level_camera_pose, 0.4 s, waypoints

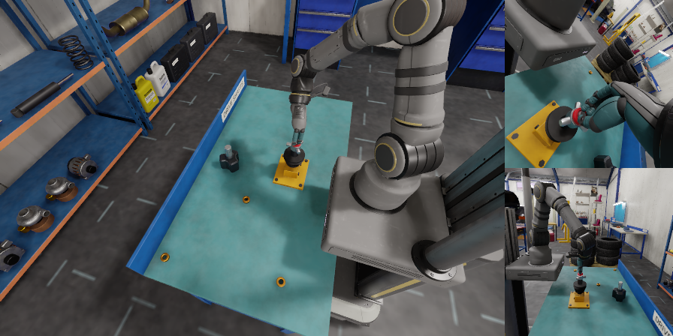R 128 563 526, 0 100 0, -20 0 -98, 8, tips 13 30 103, 17 50 104, 3 51 105. Base. Camera 747, -3 81 59, 100 4 0
R532641381500600500480500402008t500500500i500500500m500500500 B500500500

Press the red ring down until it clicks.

R532644381500600500480500402000t501511496i500492498m500496498
